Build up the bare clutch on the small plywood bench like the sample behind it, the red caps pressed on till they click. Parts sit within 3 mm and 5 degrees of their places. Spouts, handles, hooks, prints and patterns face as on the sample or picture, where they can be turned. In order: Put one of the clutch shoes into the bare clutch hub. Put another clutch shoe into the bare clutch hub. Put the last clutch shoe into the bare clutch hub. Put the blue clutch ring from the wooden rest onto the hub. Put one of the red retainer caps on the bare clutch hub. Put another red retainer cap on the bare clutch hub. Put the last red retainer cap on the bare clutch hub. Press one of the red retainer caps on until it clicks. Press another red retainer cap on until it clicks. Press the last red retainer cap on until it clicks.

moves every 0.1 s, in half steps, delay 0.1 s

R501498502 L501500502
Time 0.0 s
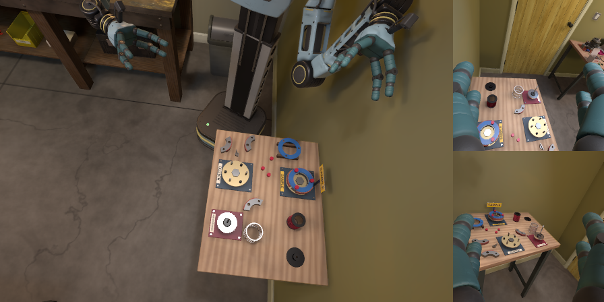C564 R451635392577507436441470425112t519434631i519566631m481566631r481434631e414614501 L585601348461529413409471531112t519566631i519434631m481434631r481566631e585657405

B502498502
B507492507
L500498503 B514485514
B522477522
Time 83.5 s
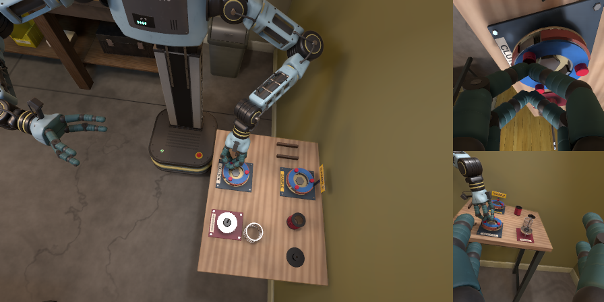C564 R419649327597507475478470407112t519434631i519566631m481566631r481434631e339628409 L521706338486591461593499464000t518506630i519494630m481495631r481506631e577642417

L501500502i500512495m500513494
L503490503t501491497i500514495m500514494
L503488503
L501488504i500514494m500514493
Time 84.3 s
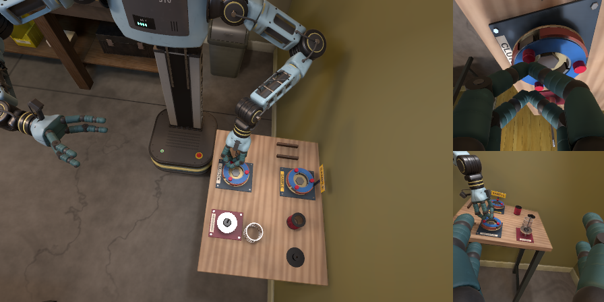C564 R420649326597507475478470407112t519434631i519566631m481566631r481434631e339628409 L521704339485591461593500464000t519505631i519494631m481495631r481506631e578640417

L501492502t500495497i500509495m500510495r500490495
L500480503t500513501i500491500m500490500r500509500
L500462503500504500500t500527502i500470501m500469501r500530501
L501442504500510500500t500531501i500468501m500462500r500533501
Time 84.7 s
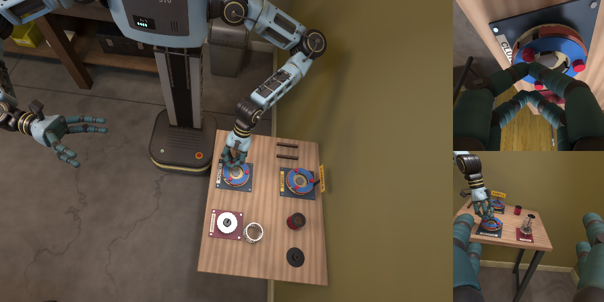C564 R420649326597507475478470407112t519434631i519566631m481566631r481434631e339628409 L521703338485591461593500464000t519507631i519494631m481494631r481507631e578639417

L509424508503518497500t500526499i500469499r500530499
L523406515503524497500t500516498
L541404526506528498500i500491499m500494499r500508499
L562410538507532496500e510316531
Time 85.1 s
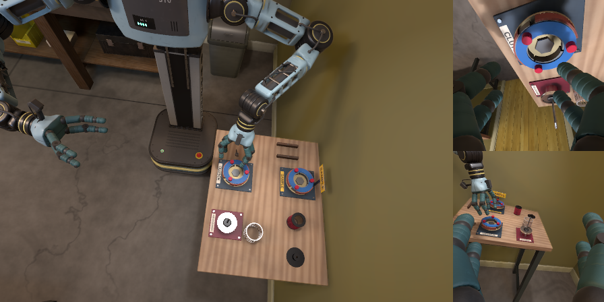C564 R420649326597507475478470407112t519434631i519566631m481566631r481434631e339628409 L523690340482592464590500455067t519541631i519459631m481458632r481541631e582624418

L575430545507532496500r500501500e494316543
L582452547506528498500
L578476542503522497500
L567496535503518497500
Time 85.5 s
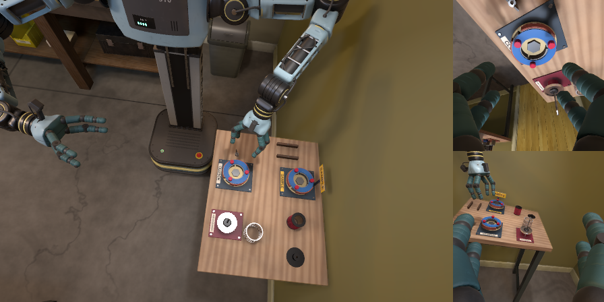C564 R420649326597507475478470407112t519434631i519566631m481566631r481434631e339628409 L534680347478593471580500441070t519543631i519457631m481457631r481543631e580597426

L550506526503514497500
hold
hold
hold
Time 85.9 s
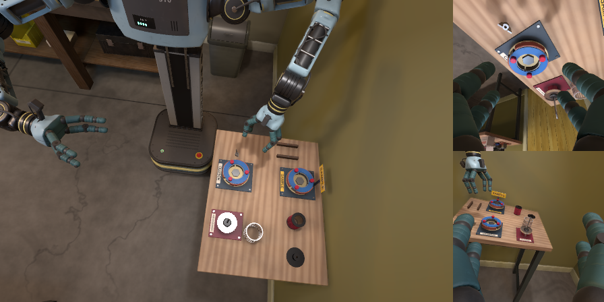C564 R420649326597507475478470407112t519434631i519566631m481566631r481434631e339628409 L542680350477594474576500435071t519543631i519457631m481457631r481543631e579594429

hold
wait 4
L497500503
hold
hold
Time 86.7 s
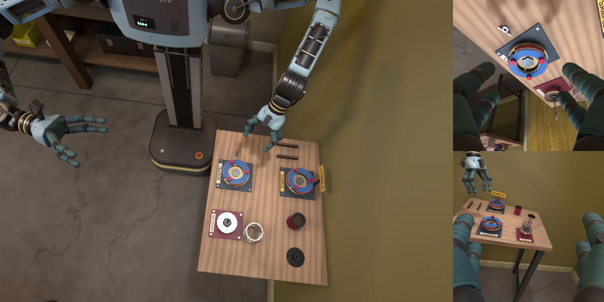C564 R420649326597507475478470407112t519434631i519566631m481566631r481434631e339628409 L542681351477594474576500435071t519543631i519457631m481457631r481543631e579594429

hold
hold
hold
hold
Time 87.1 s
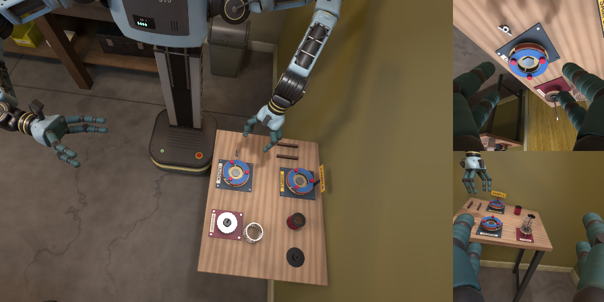C564 R420649326597507475478470407112t519434631i519566631m481566631r481434631e339628409 L541681351477594474576500435071t519543631i519457631m481457631r481543631e579594429

hold
hold
hold
hold
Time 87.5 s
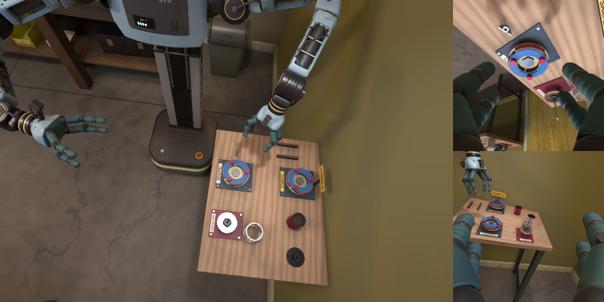C564 R420649326597507475478470407112t519434631i519566631m481566631r481434631e339628409 L541681351477594474576500435071t519543631i519457631m481457631r481543631e579594429

done
